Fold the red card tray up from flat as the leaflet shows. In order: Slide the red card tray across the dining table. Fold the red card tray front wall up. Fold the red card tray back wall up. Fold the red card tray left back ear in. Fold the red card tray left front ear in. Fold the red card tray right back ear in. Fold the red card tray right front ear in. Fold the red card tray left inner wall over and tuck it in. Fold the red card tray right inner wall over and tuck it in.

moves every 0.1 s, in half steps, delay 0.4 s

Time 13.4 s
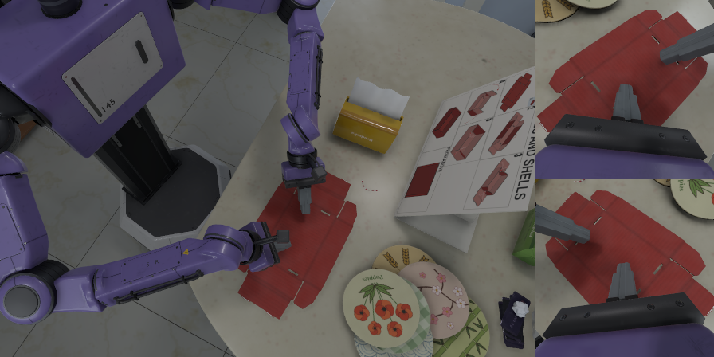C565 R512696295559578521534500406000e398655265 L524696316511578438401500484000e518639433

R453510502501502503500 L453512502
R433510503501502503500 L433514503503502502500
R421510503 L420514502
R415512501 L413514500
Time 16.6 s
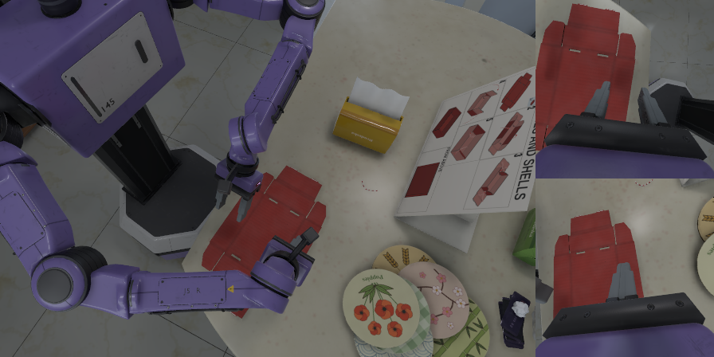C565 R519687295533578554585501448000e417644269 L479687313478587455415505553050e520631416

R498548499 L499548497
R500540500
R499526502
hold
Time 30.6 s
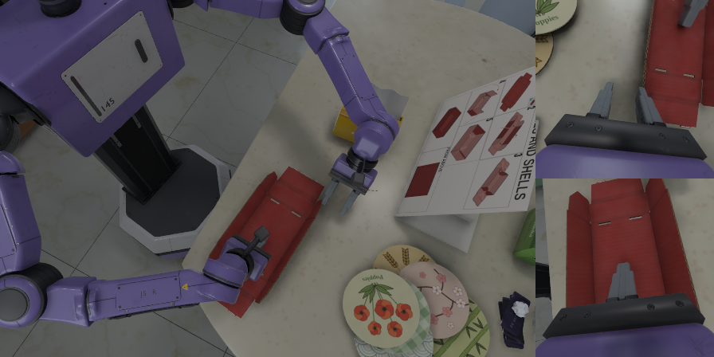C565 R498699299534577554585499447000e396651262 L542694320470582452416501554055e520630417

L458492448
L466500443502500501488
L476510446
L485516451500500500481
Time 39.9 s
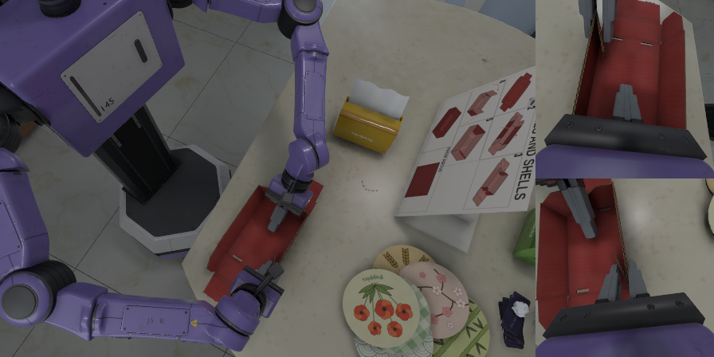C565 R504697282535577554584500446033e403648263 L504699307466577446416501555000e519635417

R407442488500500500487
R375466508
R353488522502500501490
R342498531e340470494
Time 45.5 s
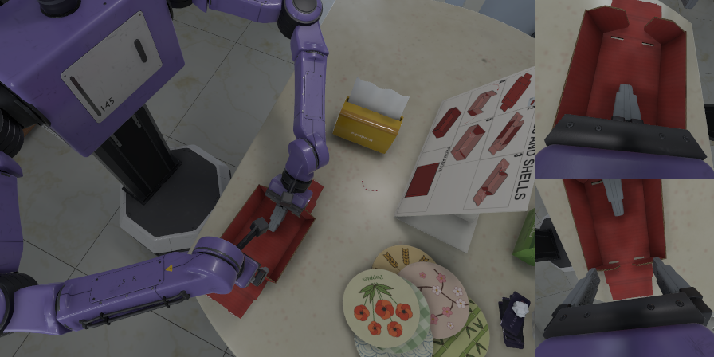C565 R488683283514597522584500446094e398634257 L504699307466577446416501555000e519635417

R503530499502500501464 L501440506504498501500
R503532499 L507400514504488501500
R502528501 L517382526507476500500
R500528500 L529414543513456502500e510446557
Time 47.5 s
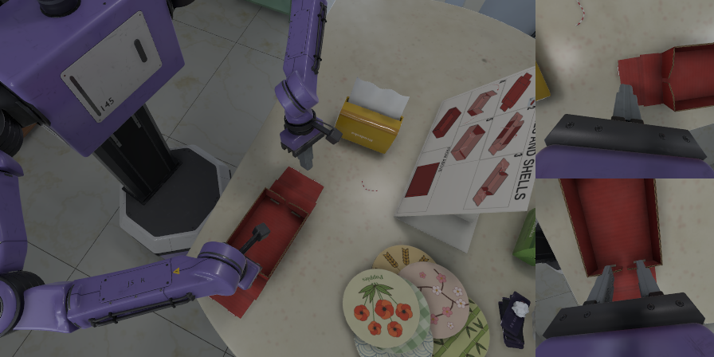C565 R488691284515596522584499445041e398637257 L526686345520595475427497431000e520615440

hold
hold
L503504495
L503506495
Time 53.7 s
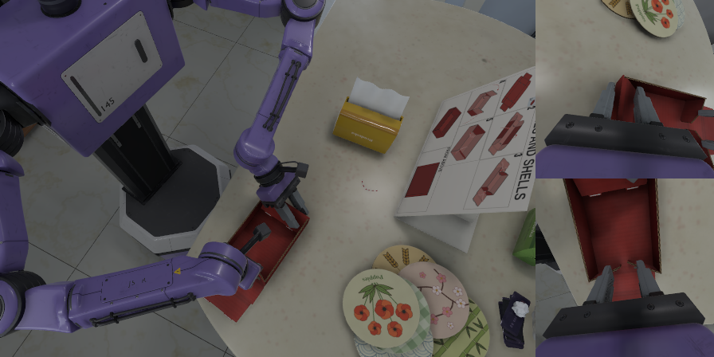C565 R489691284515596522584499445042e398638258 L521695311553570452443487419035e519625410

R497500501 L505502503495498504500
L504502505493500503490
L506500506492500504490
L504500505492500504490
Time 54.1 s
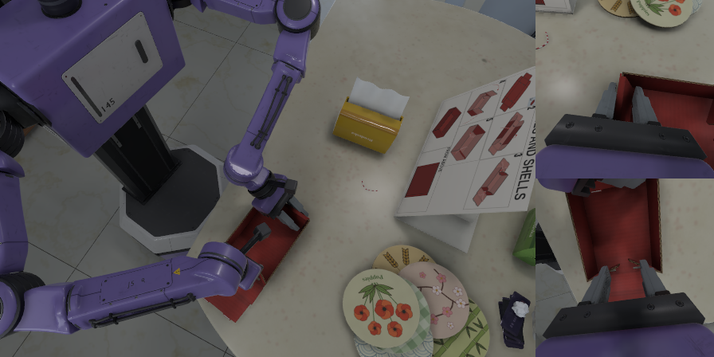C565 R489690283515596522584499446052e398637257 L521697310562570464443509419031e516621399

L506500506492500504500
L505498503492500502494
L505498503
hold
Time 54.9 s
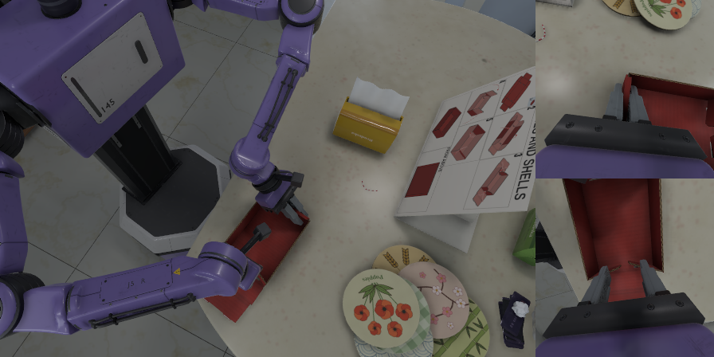C565 R489690283514597522584500446052e398636257 L522696312557571460443500418013e518623405

L503502499498500499500
L503504499
L503506499499500497500
L503510499499500494500
L504514498498498492500
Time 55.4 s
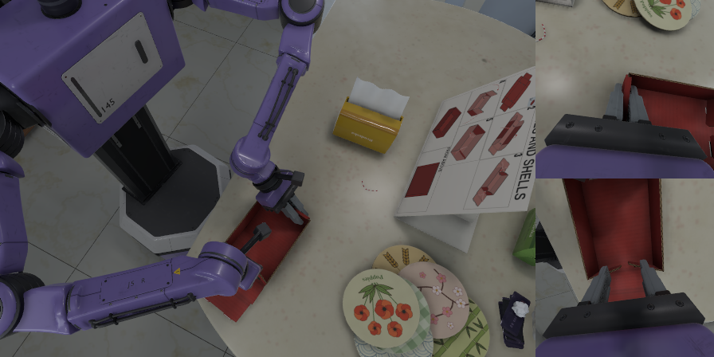C565 R489690283514597522584500446053e398636257 L522696312557571459442500418013e518623406

L504516498497498491500
L504520498498498489500
L504524498496498488500
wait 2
L504524498497498491500
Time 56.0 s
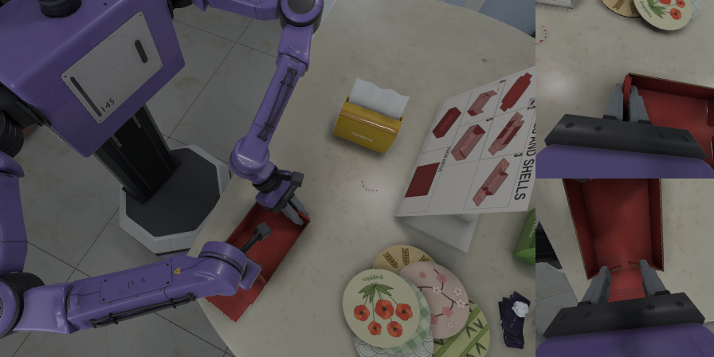C565 R489690283514597522584500446053e398636257 L522696312558570460442501418013e518623405

R501506498 L504524498499498490511
R501518498 L504524498504498483500
R502532497500500500492 L504522498509500479500
R502534497 L504518498507500478500
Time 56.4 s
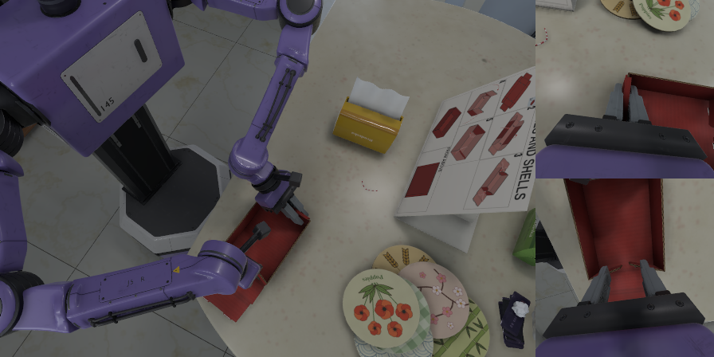C565 R488690284514597522584500446053e398636257 L523696312560569459442502418013e518623404

hold
hold
hold
hold
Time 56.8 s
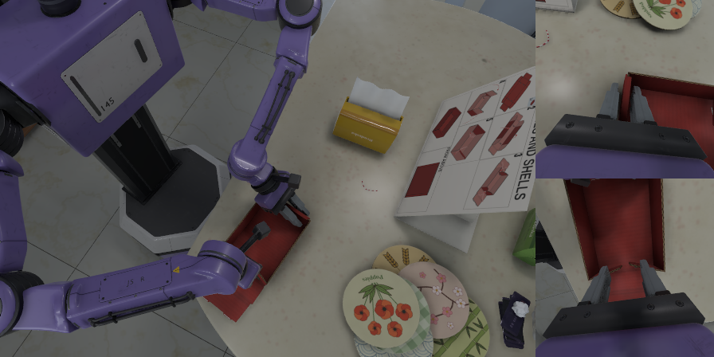C565 R488690284515597522584499446048e398637257 L523697312561569462442506419024e517622402

R497502493501506503500 L498510496491496506510
R493482488501514503493e488498497 L491500496487496520521
R483478474501536503500 L473500497491496528500e508516527
R475480459500560500485 L460498499499496526505
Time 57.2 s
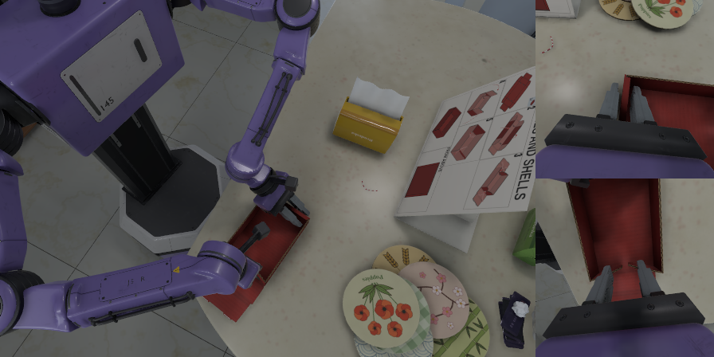C565 R489691284515596522584499446043e398637257 L523697312563568463442511420024e517621401

R465484452500578500500 L453504502506498523500
R459490446500588500492 L459514504509498518500
R457496445500590500500 L474526502507500512500
R461500443500592500493 L487532501
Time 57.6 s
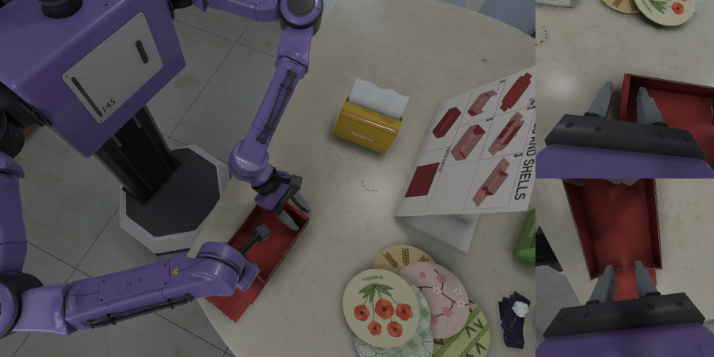C565 R488690282516597521580500440036e396637257 L522697312557573462442503419045e518623404

R458500443500592500500e442504497 L494524501
R458500443501592498494
R457502442501592498500 L496522502
R458502441500590500494
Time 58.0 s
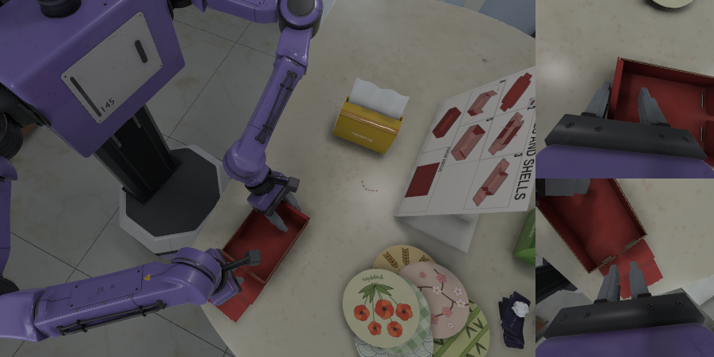C565 R482687274523596512547500412021e386637255 L515699312549580466443500418050e518624403

R458502443500586500500
R461502450500578500500
R474502463500556500500
R486502478500532500500
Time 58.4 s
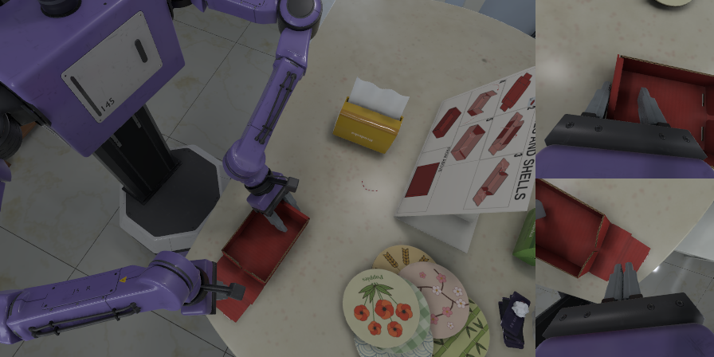C565 R475687266527596500499500400006e377637255 L515699312549579464443498418049e518625404

hold
hold
hold
hold
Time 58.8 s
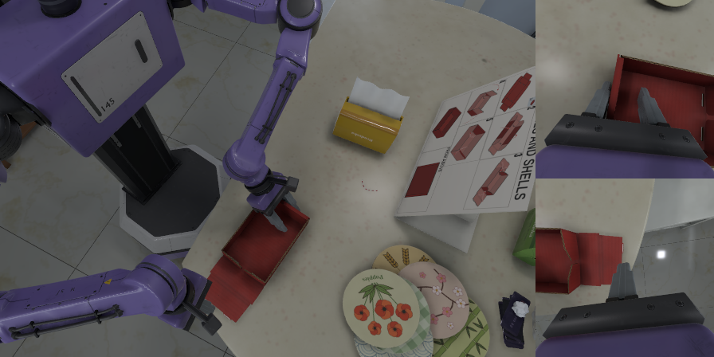C565 R469687258525596488457500410000e372636255 L515699312549579464443498418049e518625404

hold
R498530499507502514500
R497560501517502528500
R498582503522502539500e566528506
R501582503524502540500e574530508
R501564503516500530500
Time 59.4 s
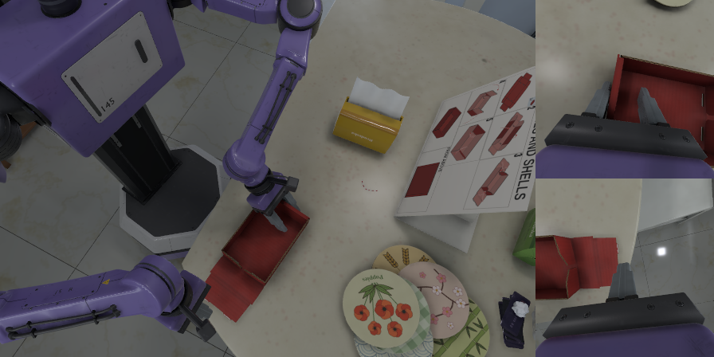C565 R468687257524596487452500412000e372636255 L515699312549579464443498418049e518625404

R502542504
R509522508
R514510514
R513506513
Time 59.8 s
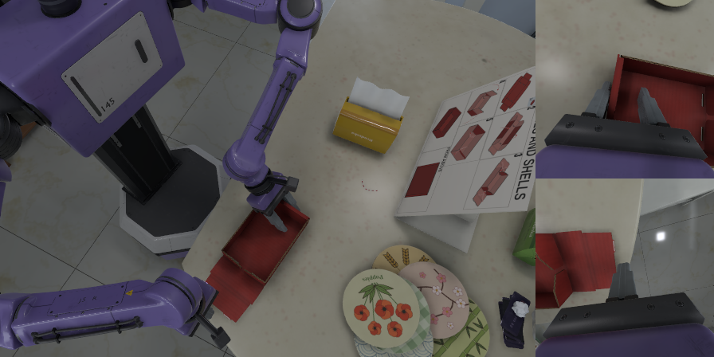C565 R468697257508600496451500413000e380639255 L515699312549579464443498418049e518625404

R509504508499500497500
R507502504493500486500
R507500504486500471500
R507498504478500457500
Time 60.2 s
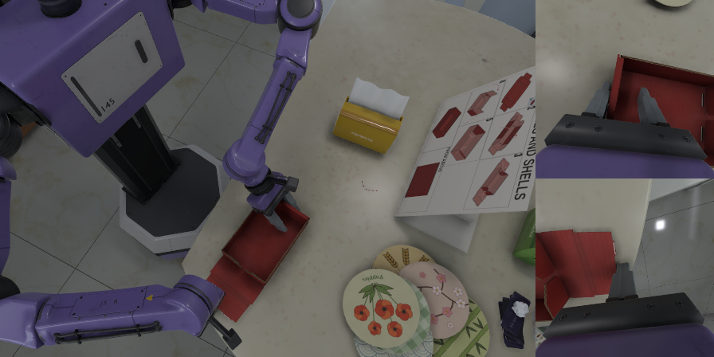C565 R468702259500600500451500413000e385641256 L515699312549579464443498418049e518625404

R508496506472498448500
R509496504468498440500
R511494505466498436500
R513492506475504433500 L497522501
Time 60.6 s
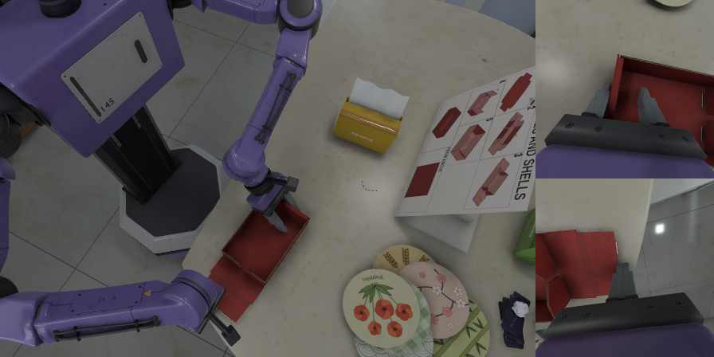C565 R469702259505600496450499413000e383641256 L515699312549579464443498418049e518625404

R513490506490508433500
R513488506518514437500e424486517
R512482508541518446500
R517472511553514453500
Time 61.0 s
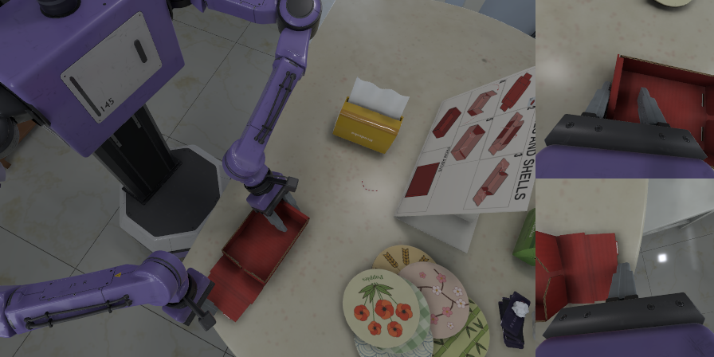C565 R469701259534592479450499414000e369641257 L515699312549579464443498418049e518625404

R522460514552508462510
R532450521542504470506
R540442527532502478510
R549444535522500486500
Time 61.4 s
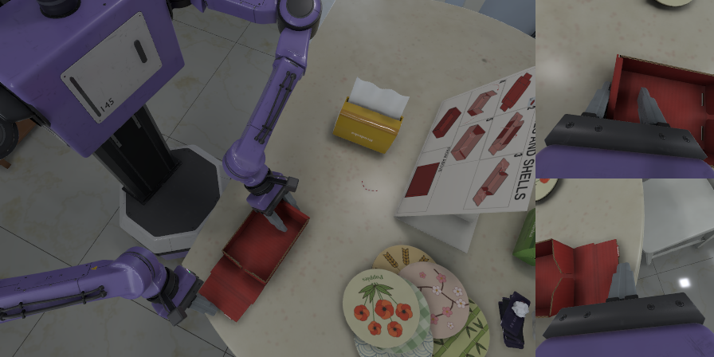C565 R470699259561576476446518418000e356639259 L515699312549579464443499418049e518625404

R554446541514500490525
R560456547
R567472552505500496517
R567490552502500497500
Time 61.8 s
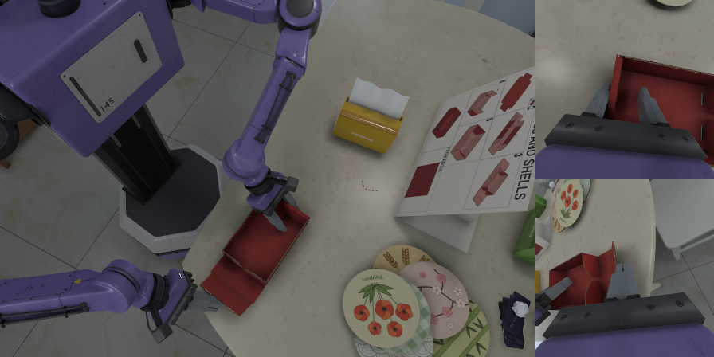C565 R473692262573568491448546428003e352635259 L515699312549579464443498418049e518625404

R563506547499502497500
R554520538498502496500
R544528527496504495500
R530524516
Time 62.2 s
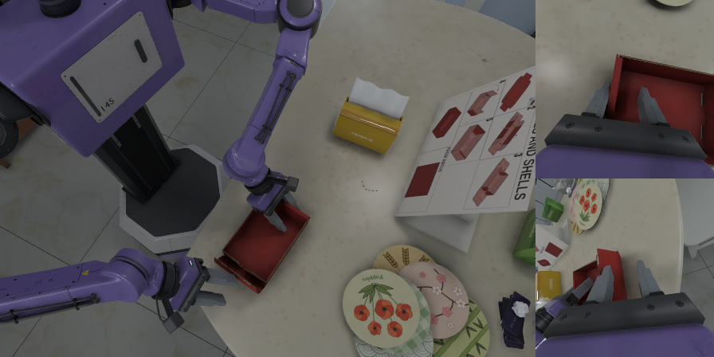C565 R482684269575565495450552431045e358639258 L515699312549579464443498418049e518625404

R517516507499502497503
hold
R506508499500500500500
R504506498
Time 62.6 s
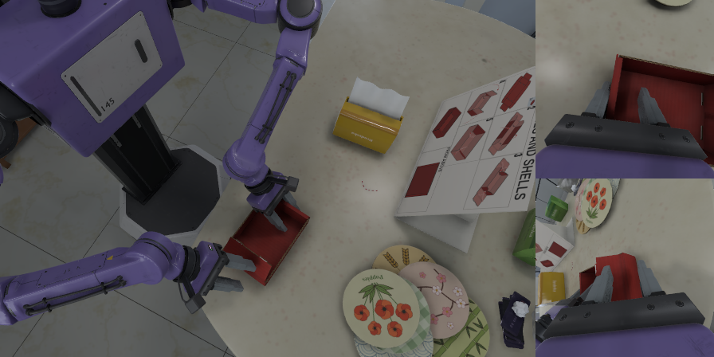C565 R490686276577564494451553431045e367646259 L515699312549579464443498418049e518625404

hold
hold
hold
R512510501500500500493
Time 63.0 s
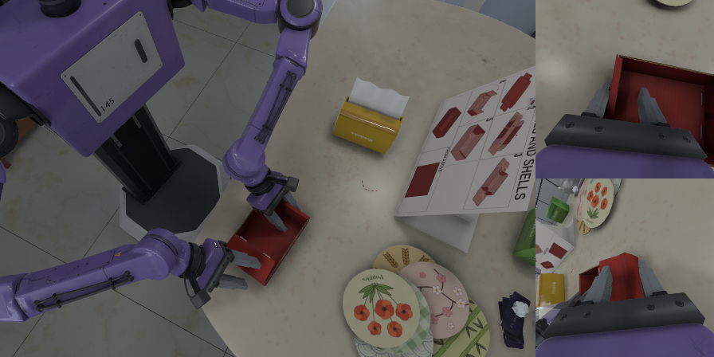C565 R492687277578563493451553431048e368648259 L515699312549579464443498418049e518625404

R521518504497500501486
R527526503491502503500
R526532498479502510500
R522536496465502520500
R518536495451502530500
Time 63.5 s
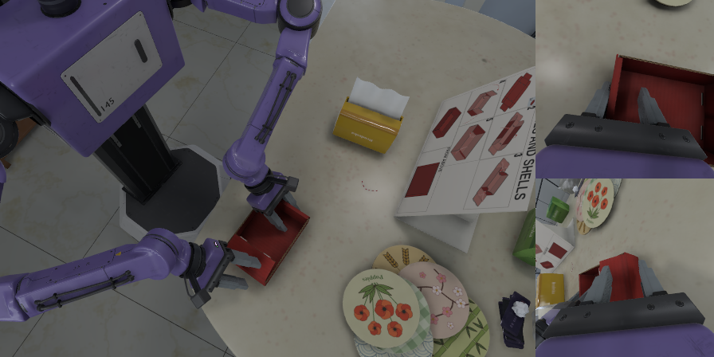C565 R492687277578563493451553431043e369649259 L515699312549579464443498418049e518625404

R518536495444502537500
R514532497440502539500
R509530497442500540500
R508526496447500537500
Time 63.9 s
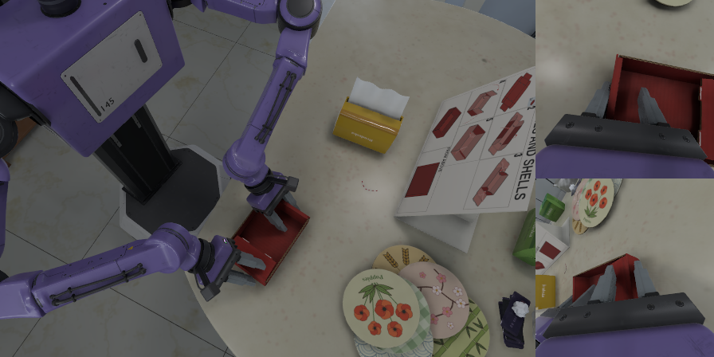C565 R496690278575564487449545427034e374651260 L515699312549579464443498418049e518625404

R503518495463500526500
R505514496481500514490
R504510498495500504490
R504508501503498499490
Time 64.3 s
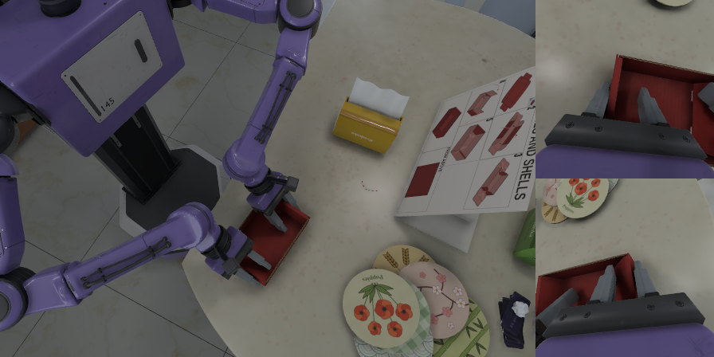C565 R498695278562570465443509419034e388651261 L515699312549579464443498418049e518625404

R503508499507500497500
R502508497509502497490
R502506497509502497490
R502506497508502498490
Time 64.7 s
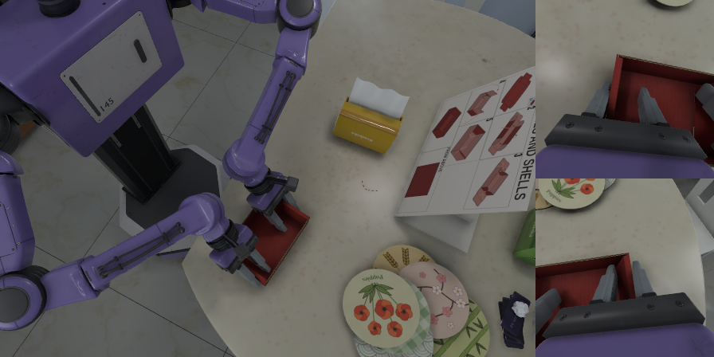C565 R497696277555570454443491418029e395650261 L515699312549579464443499418049e518625404

R502506497507502497490
R502506497507502497500
hold
hold
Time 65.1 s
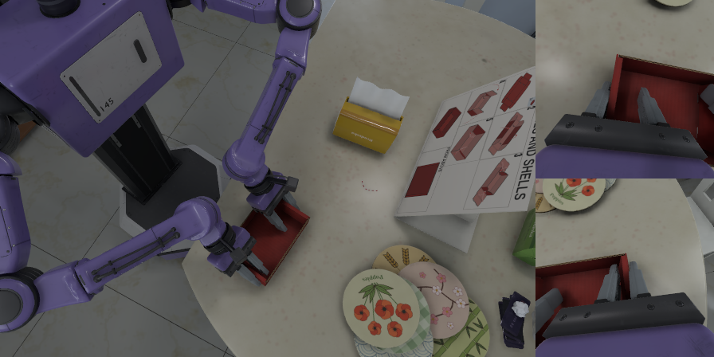C565 R497696276557570457443496418019e392650261 L515699312549579464443499418049e518625404

R503504499503502499495
hold
R504504501502500501504
hold
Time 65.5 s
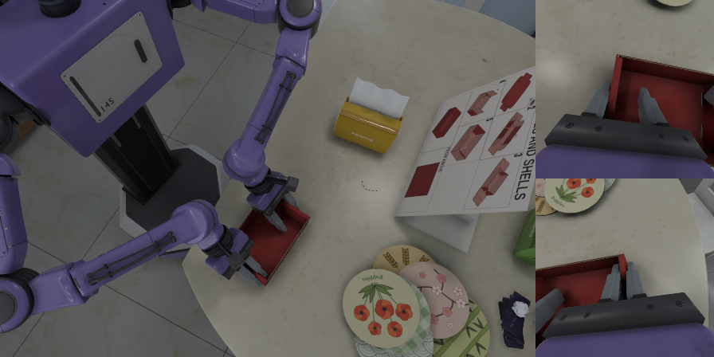C565 R496696275559570459443500418013e390650260 L515699312549579464443499418049e518625404

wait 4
R504506501502500501490
R504508501
R504512501e501510506
R504516501499500502500
R506520499497500501500
R506522499494500498500
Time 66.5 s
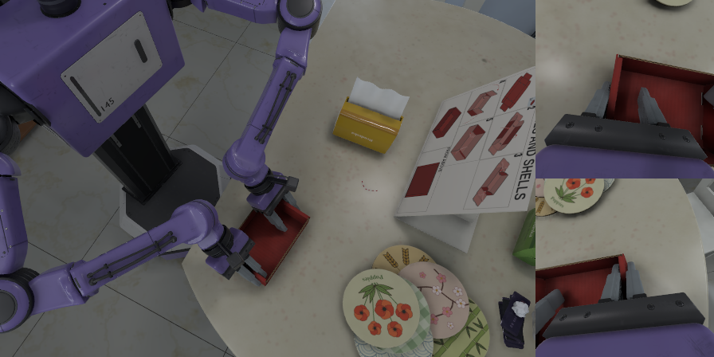C565 R496696275559570459443500418012e390650260 L515699312549579464443498418049e518625404

R506526499492500497500
R506530499492502494500
hold
R506532499497502498500
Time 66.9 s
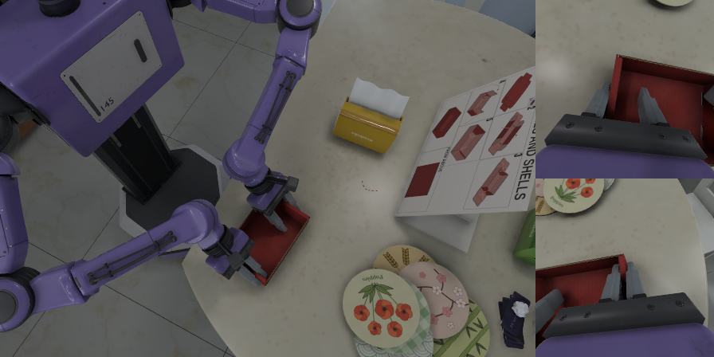C565 R496696275558570459443499418012e390651261 L515699312549579464443498418049e518625404

hold
R506532499497502501512
R507530500491502503500
R507522497482502505500
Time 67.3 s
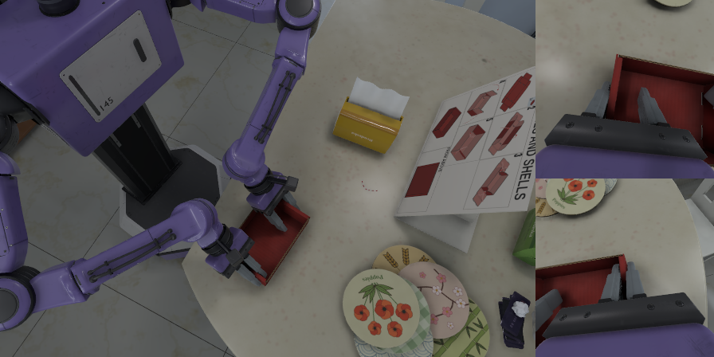C565 R497695275560567457443497418012e390651261 L515699312550579464443499418049e518625404

R507518497479502503500
hold
hold
R507520497
